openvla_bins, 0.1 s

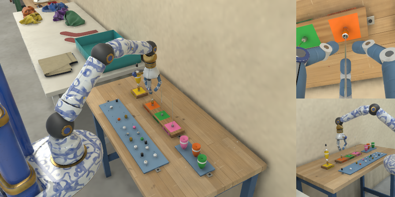R 21 -49 1568, 5 82 57, 27 -56 78, 24, tips 0 -20 146, 17 10 146, -17 10 147. Base. Camera 979, -5 -82 -57

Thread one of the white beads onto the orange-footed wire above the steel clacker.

125 132 122 128 128 128 45 128 128 128 128 128 128 128 128 128 128 128 128
